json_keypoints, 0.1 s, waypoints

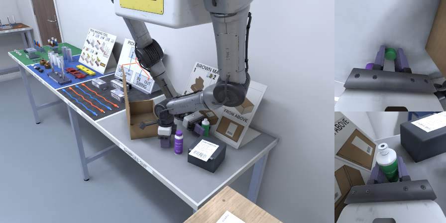R -233 19 49, 2 98 -18, 100 -2 0, 32. L -59 -60 16, 1 0 -100, -75 -66 -1, 26. Base. Camera 530 619 688, -58 -65 -49, -75 66 0
{"right": {"points": [-234.8, -98.8, 69.9, -259.0, 19.7, 48.7, -206.6, 18.8, 48.6]}, "left": {"points": [-60.5, -60.3, 136.1, -76.8, -75.3, 16.0, -42.1, -44.9, 16.3]}, "base": [0.0, 0.0, 0.000]}

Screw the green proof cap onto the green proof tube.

{"right": {"points": [-234.0, -98.5, 70.1, -255.8, 20.0, 48.8, -208.4, 19.2, 48.7]}, "left": {"points": [-91.9, -66.2, 219.5, -85.3, -78.7, 98.4, -56.7, -48.2, 104.2]}, "base": [-0.1, 0.1, 0.000]}
